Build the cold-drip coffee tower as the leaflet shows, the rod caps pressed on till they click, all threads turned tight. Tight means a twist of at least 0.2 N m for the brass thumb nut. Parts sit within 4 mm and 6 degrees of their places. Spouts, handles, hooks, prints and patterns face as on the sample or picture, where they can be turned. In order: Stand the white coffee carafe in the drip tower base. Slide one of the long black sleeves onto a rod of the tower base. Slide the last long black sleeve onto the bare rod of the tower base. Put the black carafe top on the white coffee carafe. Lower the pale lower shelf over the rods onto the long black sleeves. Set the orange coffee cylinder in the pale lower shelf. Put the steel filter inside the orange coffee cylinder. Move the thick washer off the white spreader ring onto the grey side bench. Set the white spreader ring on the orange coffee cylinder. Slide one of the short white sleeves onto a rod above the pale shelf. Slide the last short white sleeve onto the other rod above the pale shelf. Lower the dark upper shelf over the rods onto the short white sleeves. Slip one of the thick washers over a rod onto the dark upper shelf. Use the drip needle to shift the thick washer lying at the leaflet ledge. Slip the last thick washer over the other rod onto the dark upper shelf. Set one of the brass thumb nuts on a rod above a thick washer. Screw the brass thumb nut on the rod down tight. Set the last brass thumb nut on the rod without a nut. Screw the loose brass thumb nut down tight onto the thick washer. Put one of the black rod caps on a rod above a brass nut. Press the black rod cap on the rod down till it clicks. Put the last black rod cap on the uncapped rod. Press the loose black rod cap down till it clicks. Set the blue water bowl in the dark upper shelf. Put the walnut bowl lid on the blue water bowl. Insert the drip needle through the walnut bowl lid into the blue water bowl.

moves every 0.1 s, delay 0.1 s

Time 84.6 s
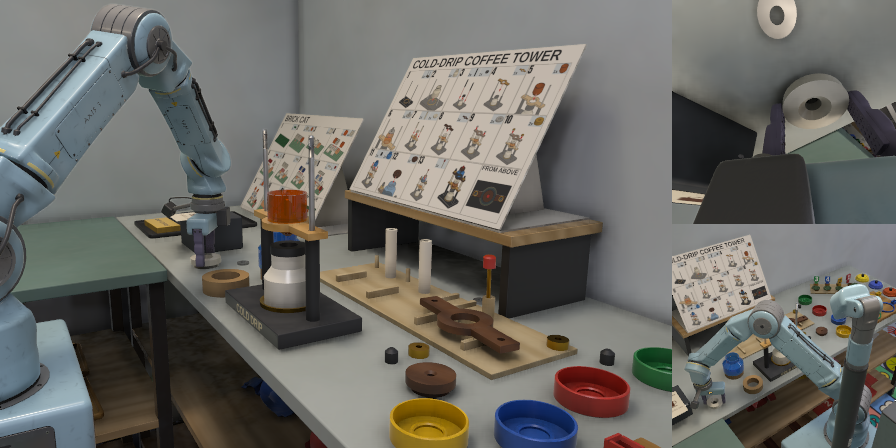C512 R434587556499600500492500400060e421484495

R500499500
R500494500
R501487499
R508476495
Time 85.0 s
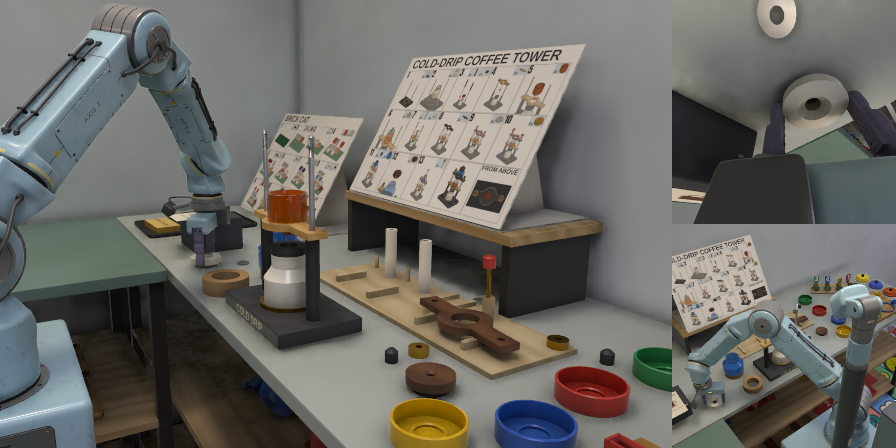C512 R434585556499600500492500400060e421482494

R516467490
R526463484
R533466480
R538469476
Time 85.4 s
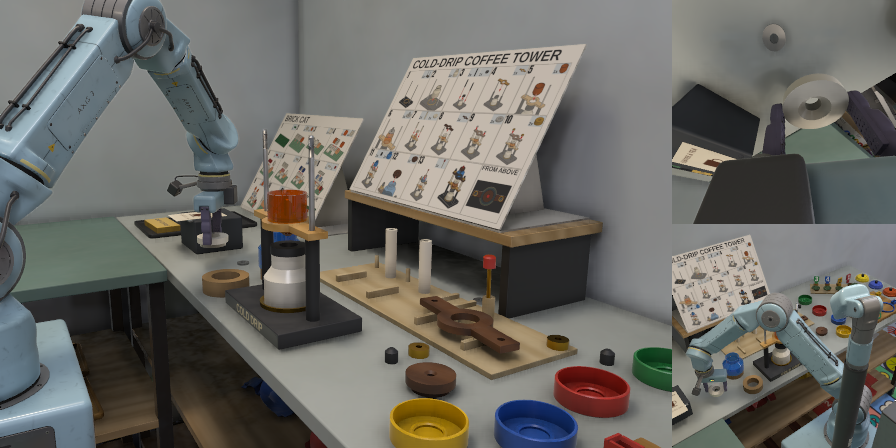C512 R442572550499600501492501400060e423475484

R538472474
R538473473
R538474472
R538475471
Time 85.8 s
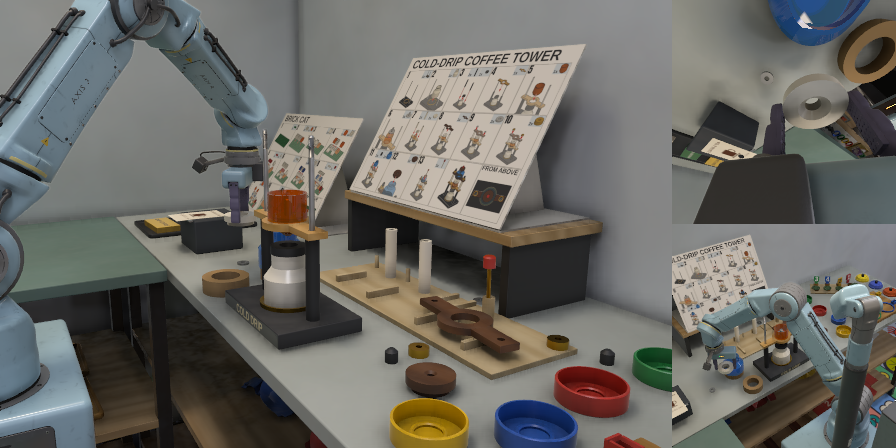C512 R459559539499600501492501400060e427470473

R538476470
R537476469
R535476468
R533476466
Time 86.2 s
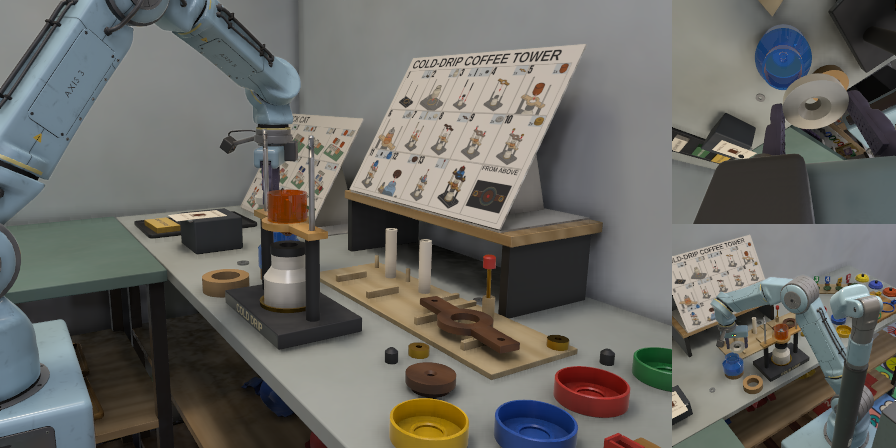C512 R473550527499600501492501400060e429468466

R532475462
R527476459e503492475
R520477457
R508481454
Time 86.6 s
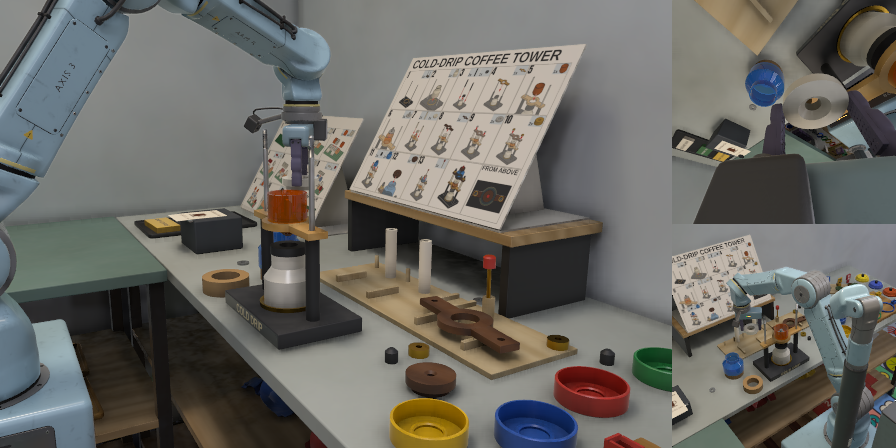C512 R487539511499600501492501400060e431465457

R496486453
R488494455
R484501460
R487505472
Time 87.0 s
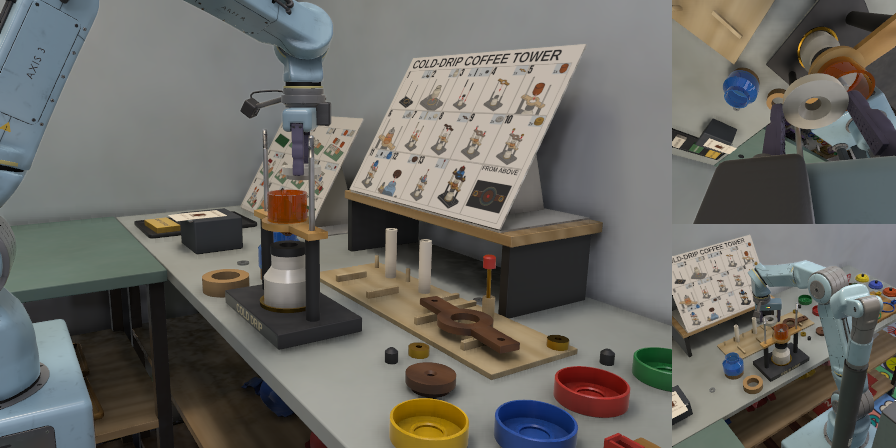C512 R486534489500600501492501400060e421458444

R492505482500500500500
R497503492
hold
hold
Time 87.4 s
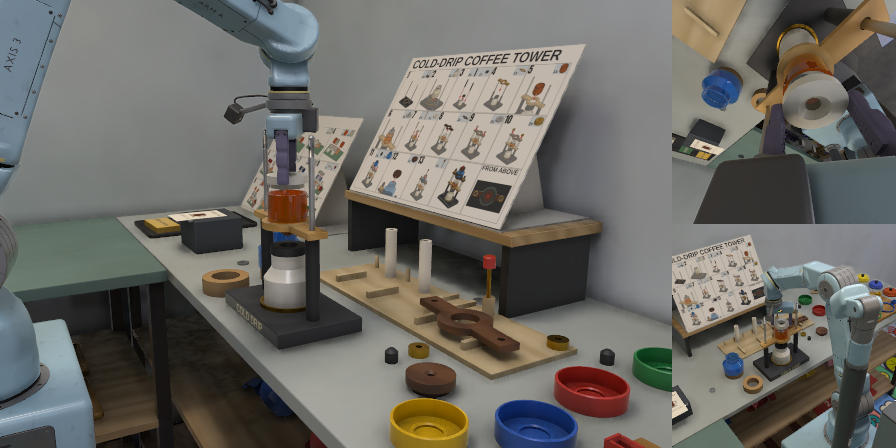C512 R483535483500600501492501400060e418456441

hold
hold
R500502500
R500504501
R500505501
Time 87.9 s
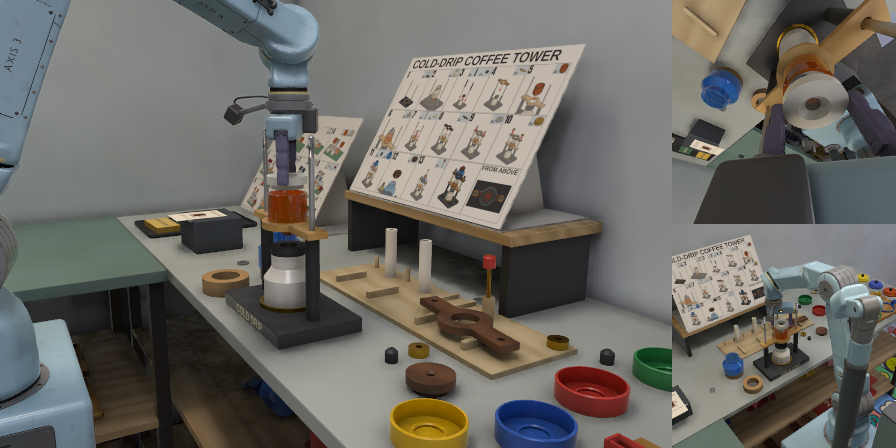C512 R483536483500600501492501400060e419456442

R499506500
R500506500
R500506500
R500505500
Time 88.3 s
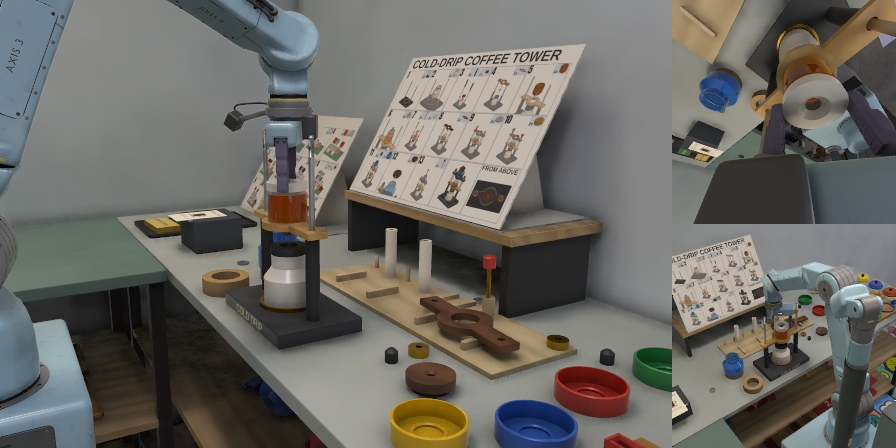C512 R483538483500600501492501400060e419457442

hold
R500501500
hold
hold
R500500500500500500510
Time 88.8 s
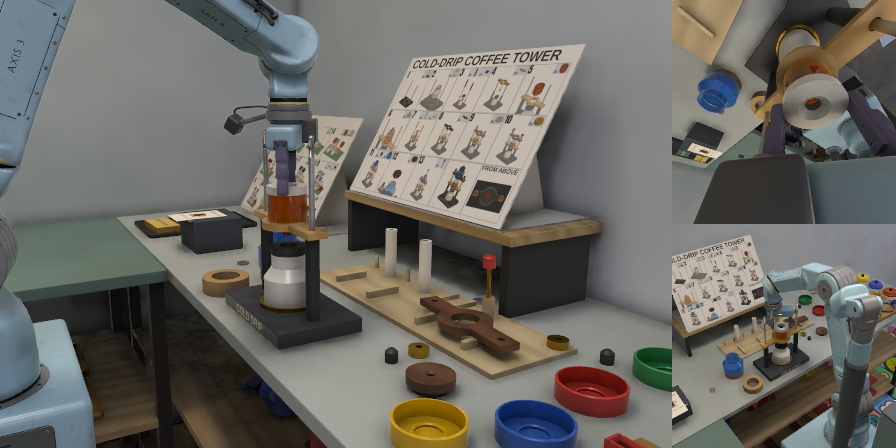C512 R483539483500600501492501400060e420457442

R500500500500500500505
hold
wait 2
R500500501
hold
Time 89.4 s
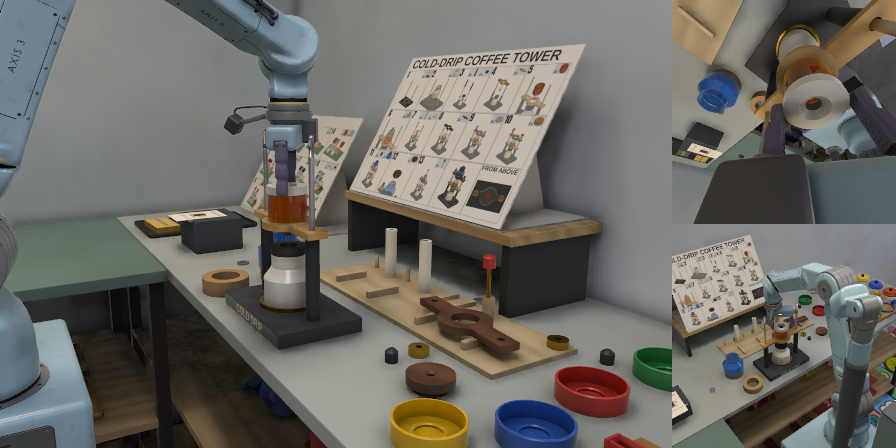C512 R483539483500600501492501400065e420457442

hold
R500497501
R501491501
R503485505500500499500
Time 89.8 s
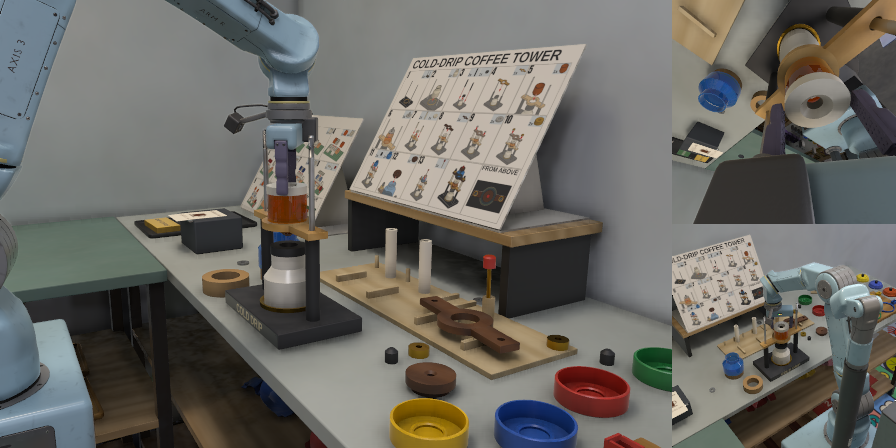C512 R483538483500600501492501400065e419457442

R507481512500500497500
R512484522499501493500
R518492531499503488500
R522502537498503484500
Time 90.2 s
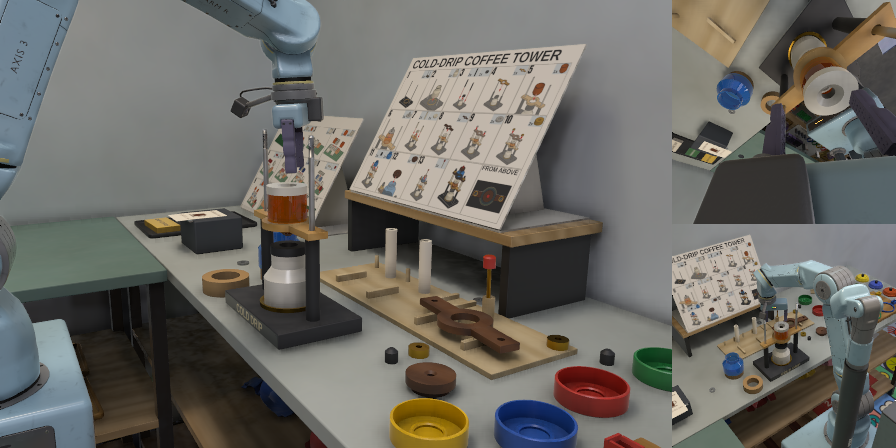C512 R488531492510599500490501400065e420458446

R523509539498503482500
R522515539498504481500
R521519537498504481500
R521522536498504481500
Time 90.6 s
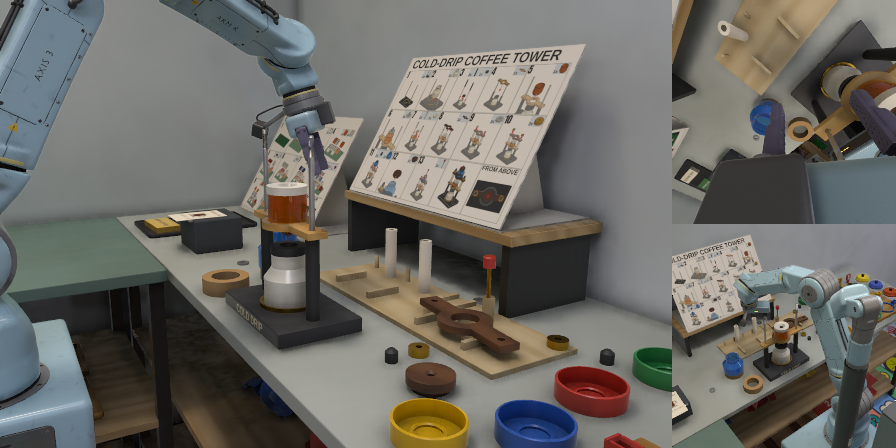C512 R496536507533594495486500401065e423461454

R520525534497504481500
R518528532497504480500
R517530531497503481500
R516530528497503482500e502527543
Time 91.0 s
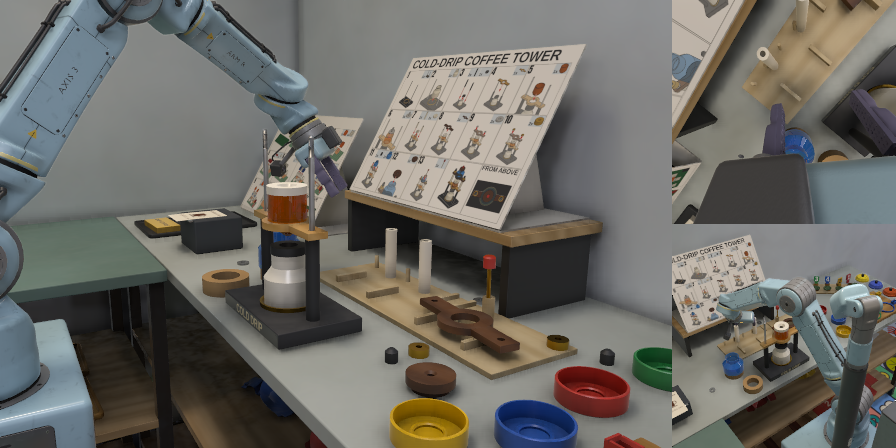C512 R505547521557581489480501402065e426468471

R515530523496503483500
R512525515497503486500
R509518507498502490500
R506510501
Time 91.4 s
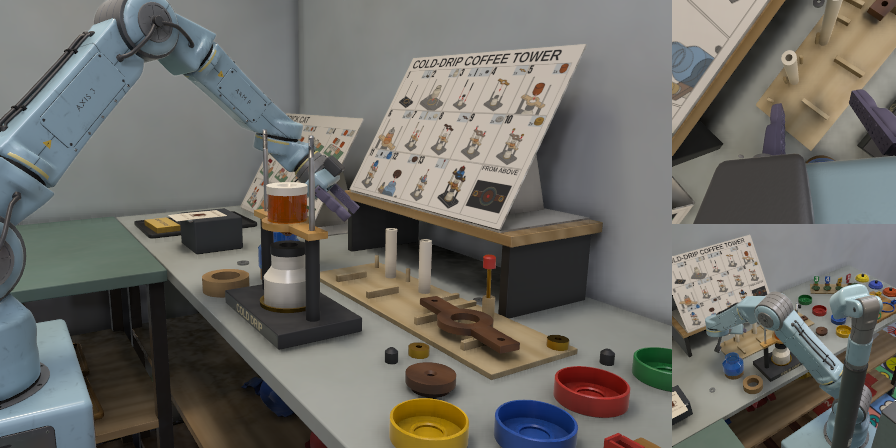C512 R510558530573566483476501403065e426480488

R502504499499500498500
hold
hold
hold
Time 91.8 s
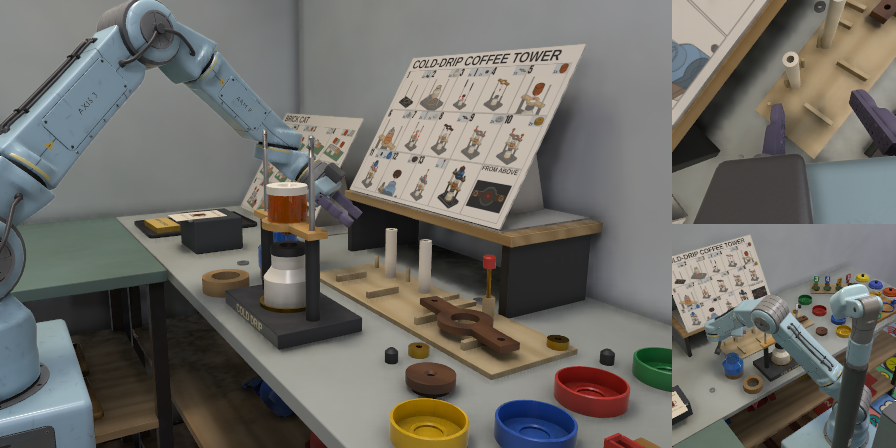C512 R511560530575563482476501403065e425482491

R504503499500500500461
R509507498
R517514495
R523519494
R525520493
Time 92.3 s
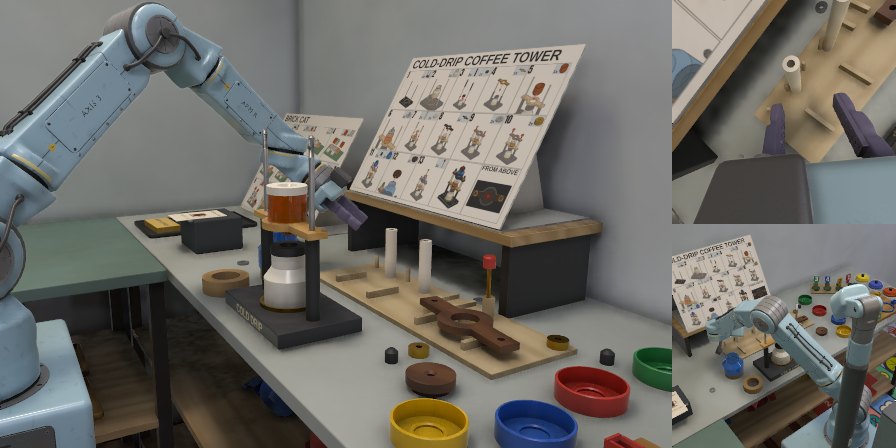C512 R517564529575563482476501403035e430487493

R522519494
R518516495
R514513496
R509508496
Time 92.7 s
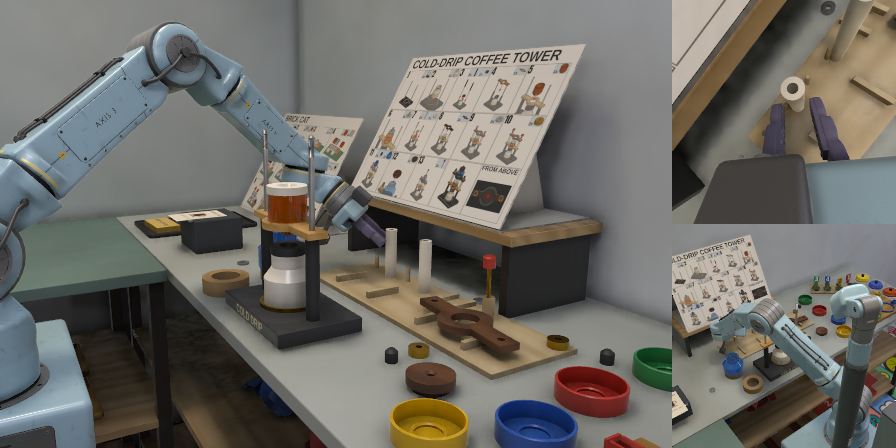C512 R525571527575563482476501403026e435492494

R505504496
R502502497
hold
hold
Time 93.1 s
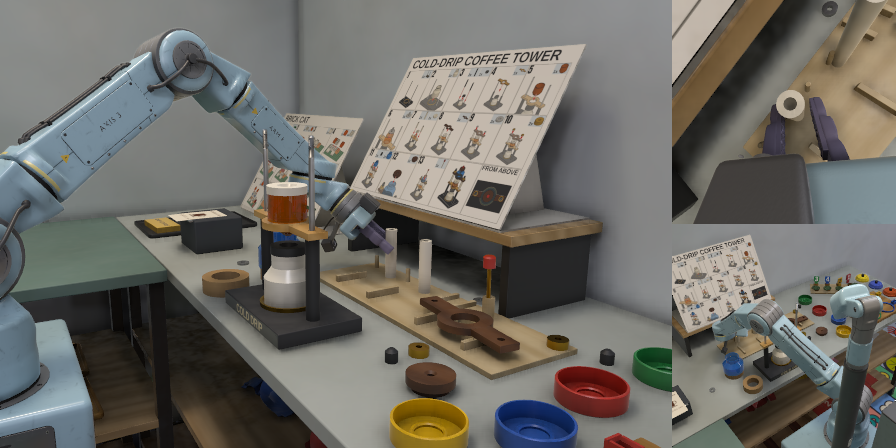C512 R528574525575563482476501403026e437494494

hold
R500500500500501500486
hold
hold
hold
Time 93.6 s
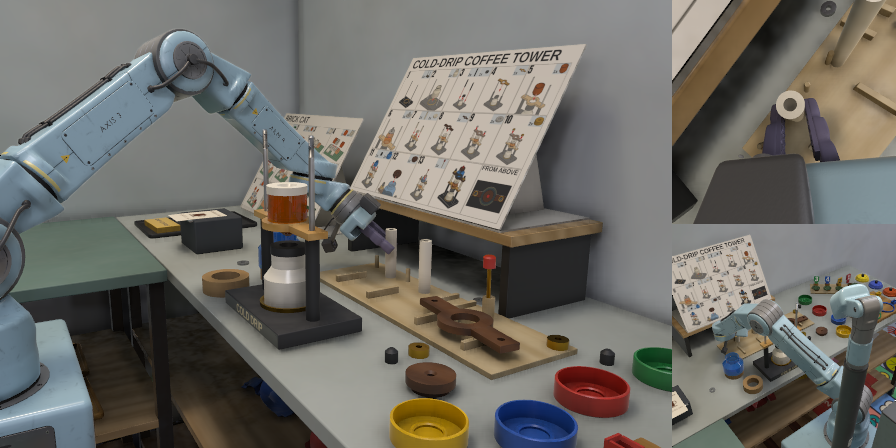C512 R528574525575563481475501403020e437494494

hold
hold
R498498501501500500490
R494495502
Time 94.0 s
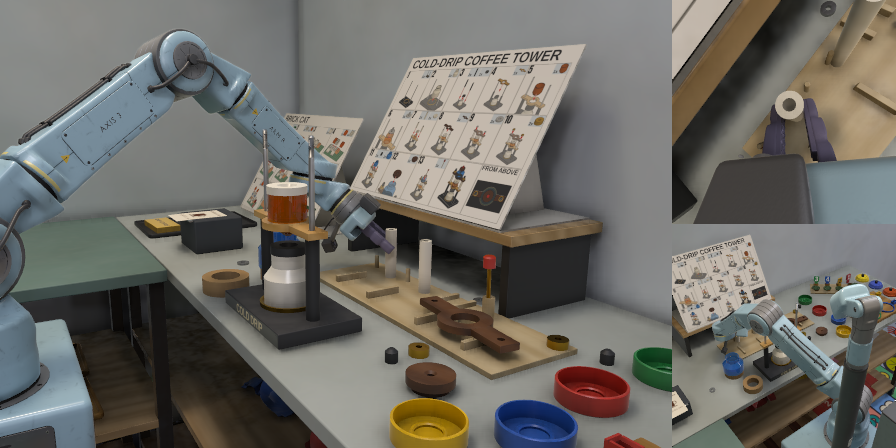C512 R527574525575563482475502403019e437493494

R491489501
R492483499
R491472497
R489463494
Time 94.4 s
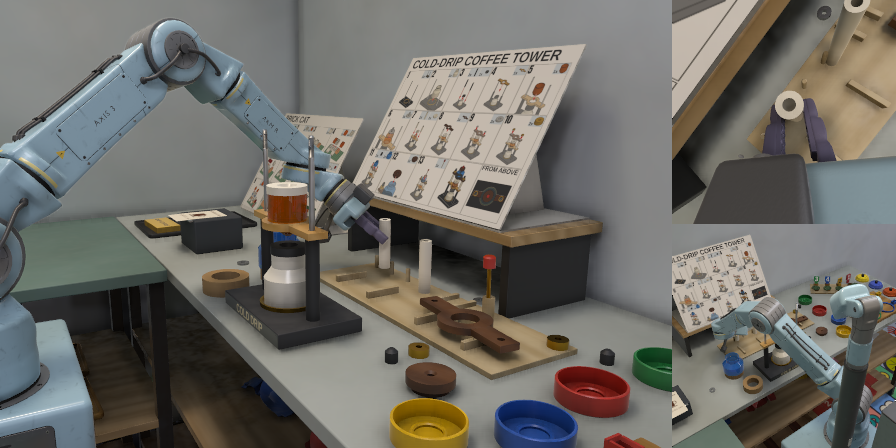C512 R524566525575564482475502403019e433488491

R486455490
R483452487
R480452486499500500500
R478454485
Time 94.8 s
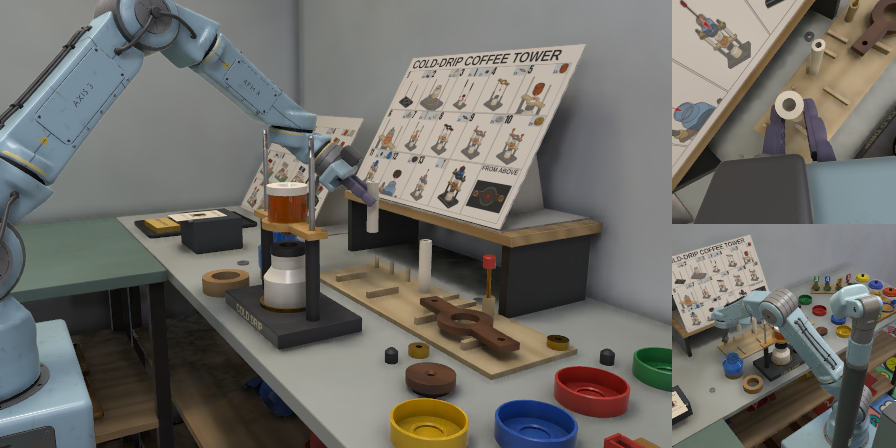C512 R516546520575564482475502403019e425474482

R476455484
R475457483500500500500
R472457483500497500500
R471459483500493500500
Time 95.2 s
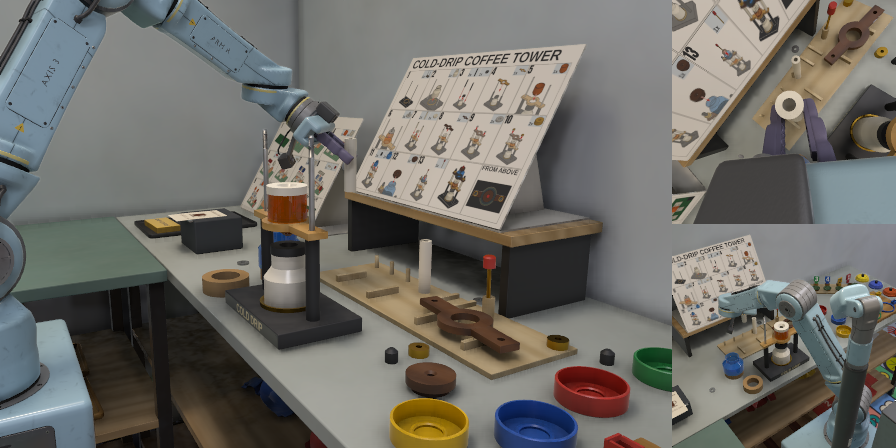C512 R505527512575564483477501403019e413463468

R469461482500490500500
R467463481500489500500
R465465481500489500500
R464468482500489501500
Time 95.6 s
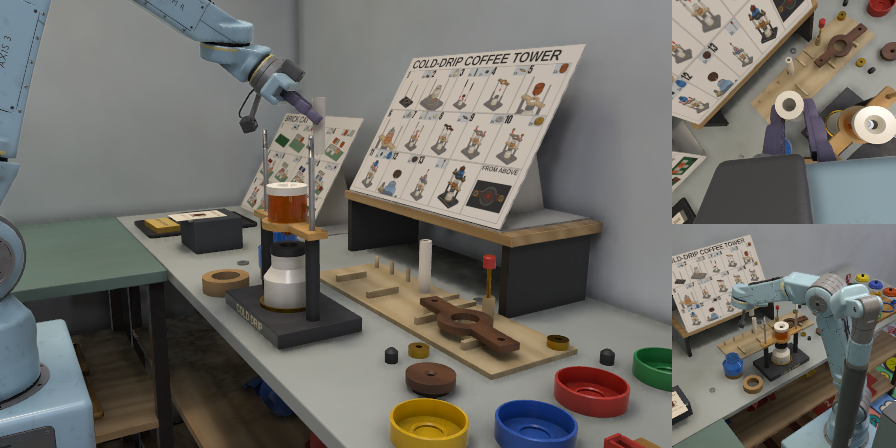C512 R491511504577563496493502400019e400453448

R464472481500489501500
R464478481500490500500
R470487485500492500500
R480496490500495500500
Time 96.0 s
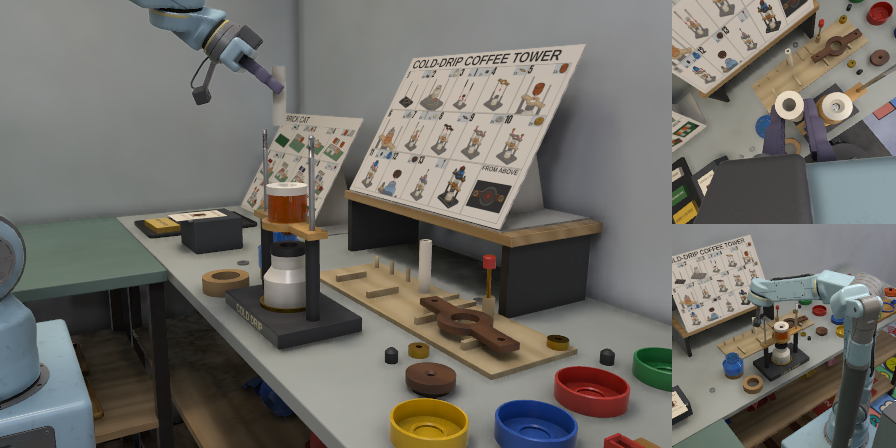C512 R476501496577564507508502400019e389450430

R489501496
R496501499499499500500
hold
hold
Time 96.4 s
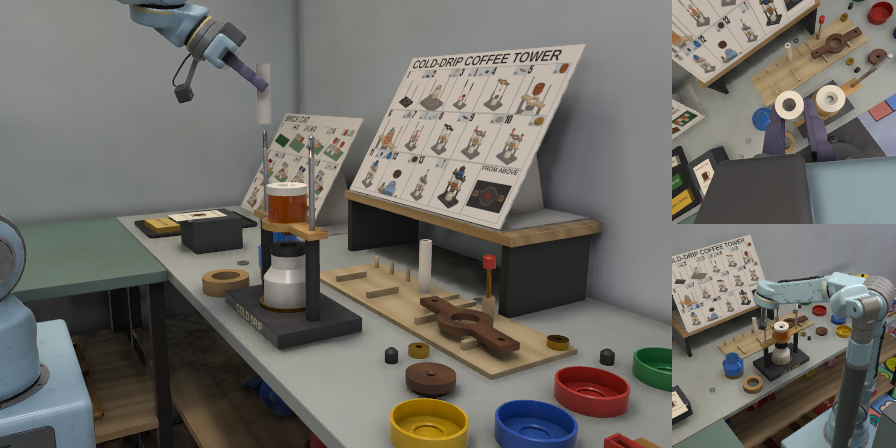C512 R473502495577564508510501401019e387450427

hold
R500503500
R500506500
R500507500
R500506500
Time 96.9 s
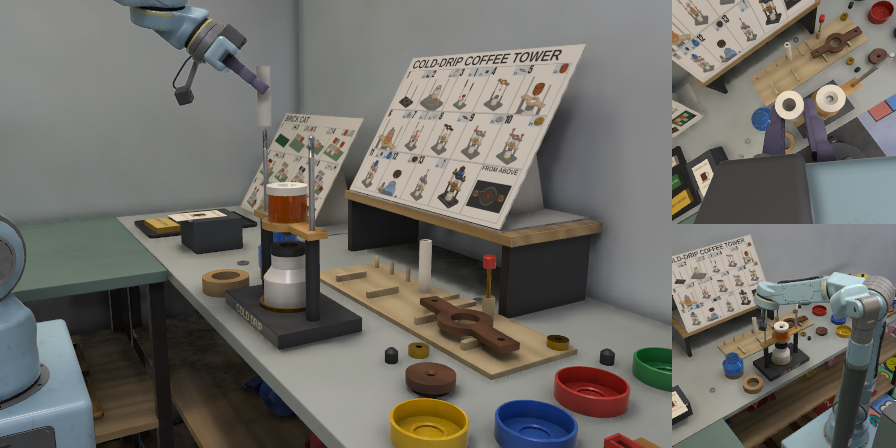C512 R473503495577564508510501401019e388450427

R500508500
R500511500
R500513500
R500513500
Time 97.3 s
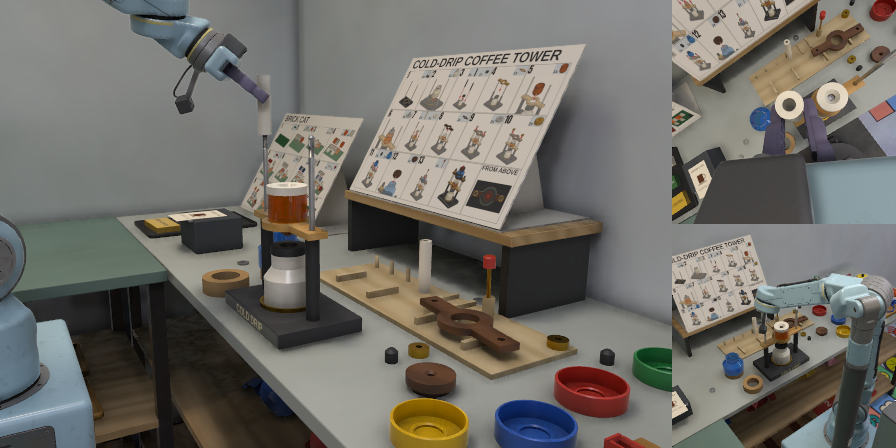C512 R473507495577564508510501401019e388450428

R500511501
R500508501
R500504500
R500502499
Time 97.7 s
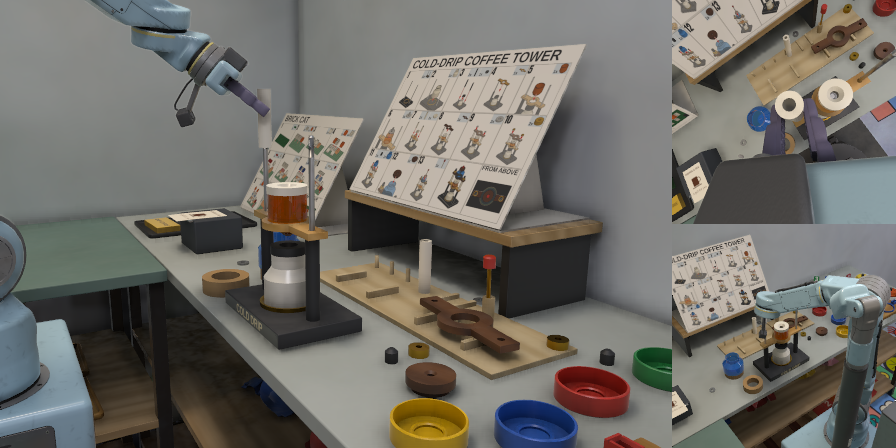C512 R473511495577564508510501401019e389450430

hold
R501502499
R501504499
R501505499
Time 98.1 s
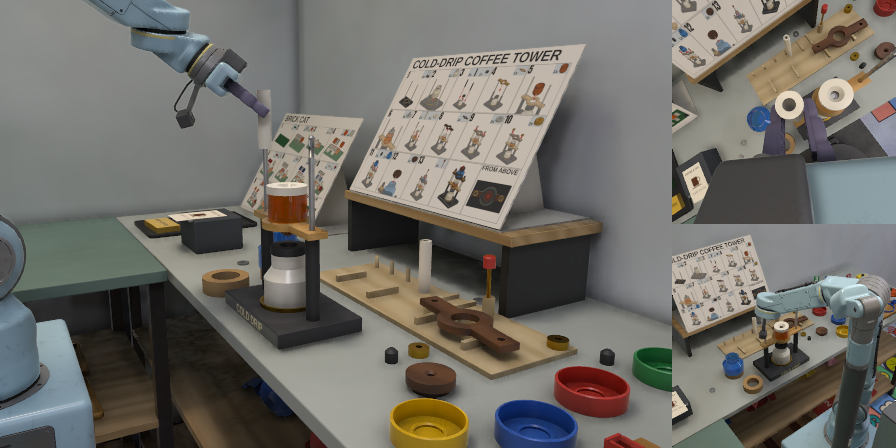C512 R473511495577563509510501401019e389450430

R501506500
hold
hold
R501502499
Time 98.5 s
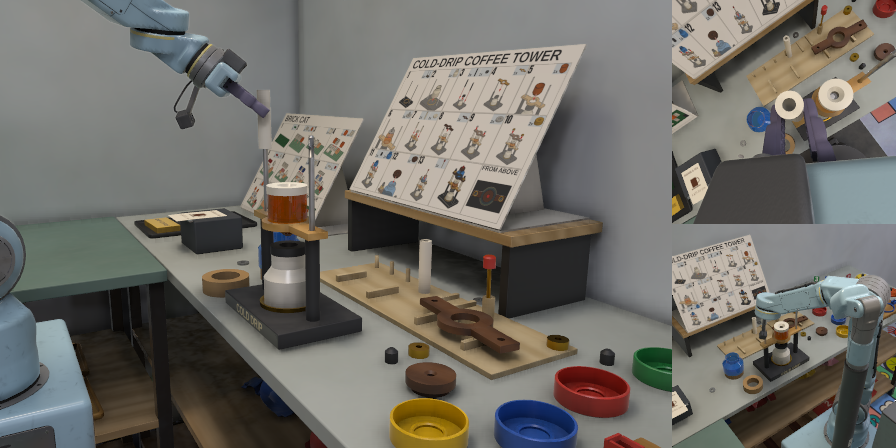C512 R473511495577563508510501401019e389450430

R501500499
hold
hold
R500500500
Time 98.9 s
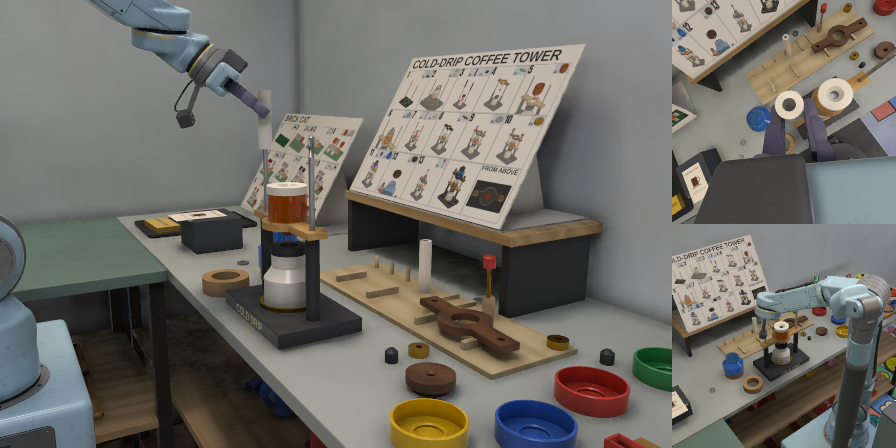C512 R473511495577564508510501401019e389450430

R499501499
R500501499
R501501500
R501502500
R500503500
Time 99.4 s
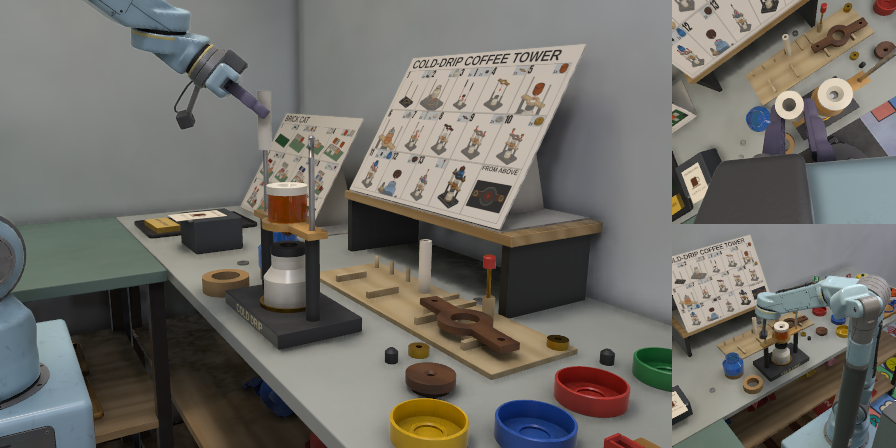C512 R473512495577564508510501401019e389450430

hold
hold
hold
R500504500
R500508500
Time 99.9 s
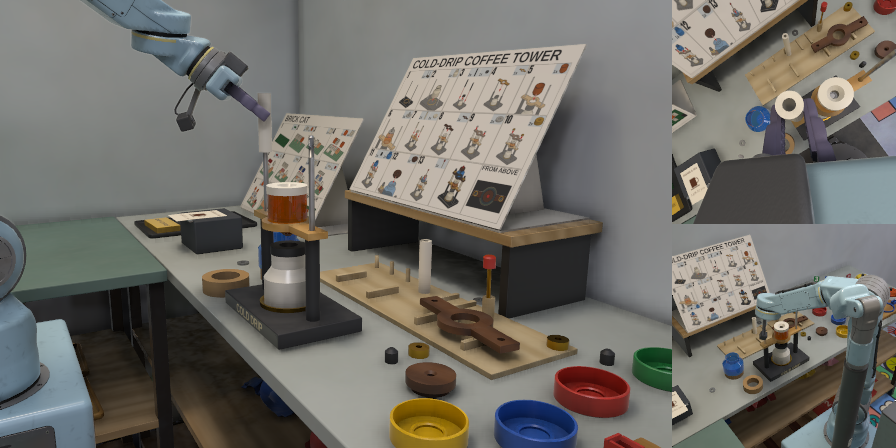C512 R473513495577564508510501401019e389450430

R500514501
R500521500
R500528500
R500531500
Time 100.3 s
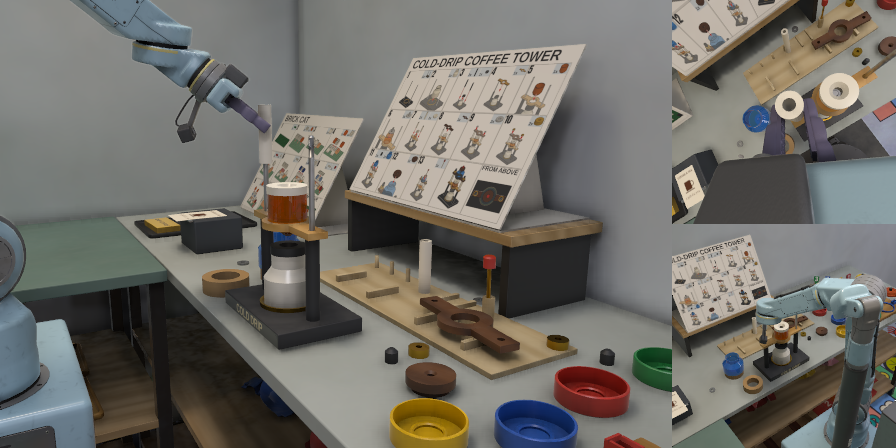C512 R473519495577564508510501400019e390450432

R500529500
R500526500
R500522500
R500517500
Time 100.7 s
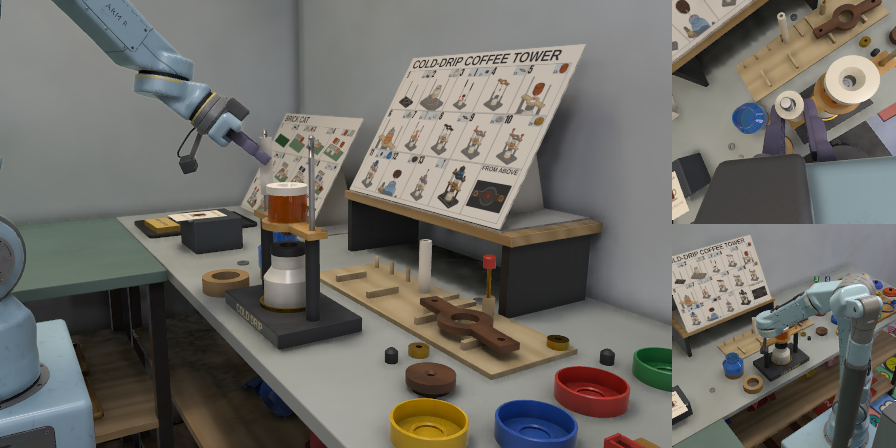C512 R473532495577563508510501400019e395451440

R500511500
R500506500
hold
R500501500
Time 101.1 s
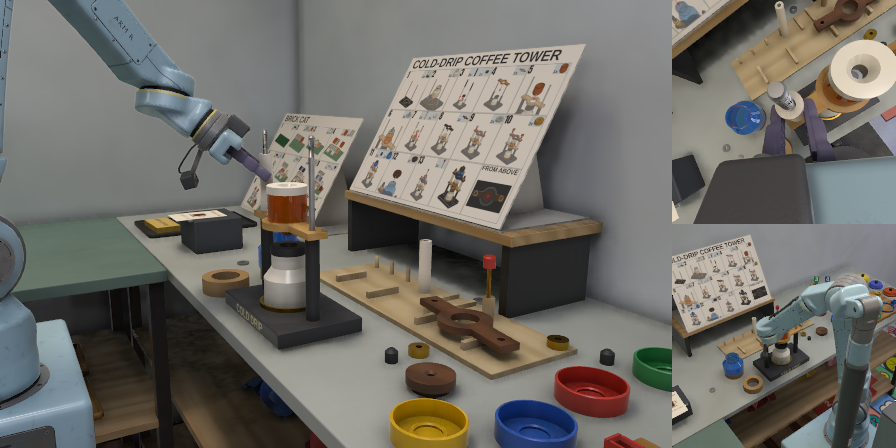C512 R473537495577563508510501400019e396452442

hold
hold
R500500500500500500510
R500500500500500500508
hold
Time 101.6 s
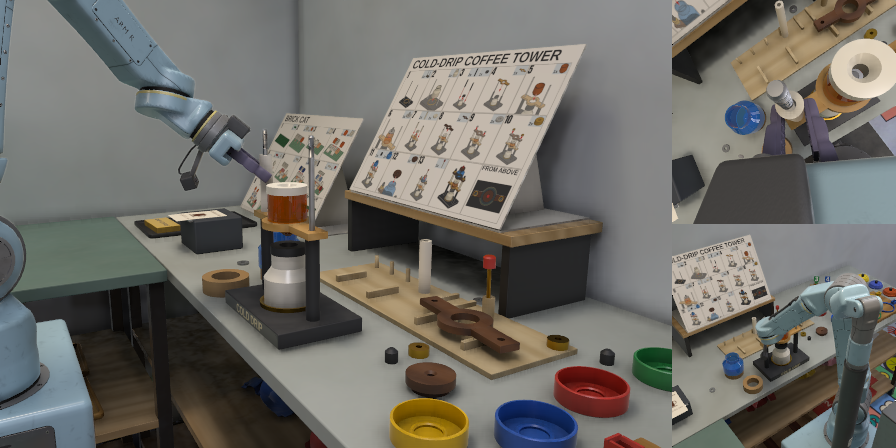C512 R473537495577563508510501400024e396452442

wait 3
R500500501
hold
R499500501
R495496501
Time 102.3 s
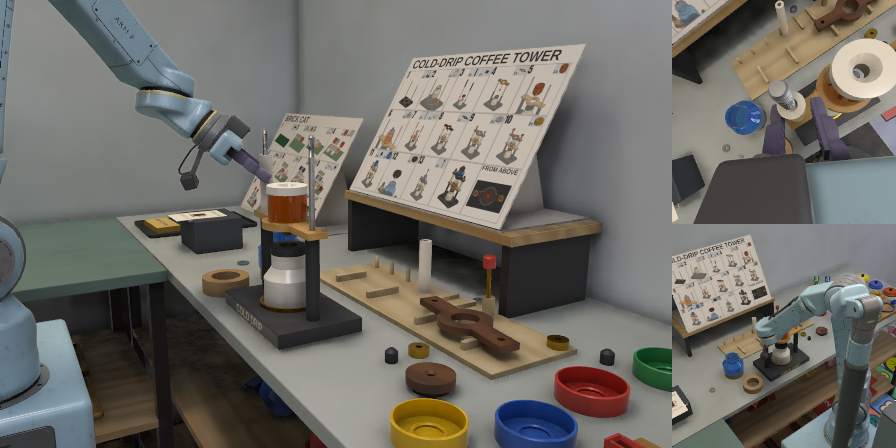C512 R473537495577563508510501400027e396452442

R489491500
R481481501
R477473503
R483463506
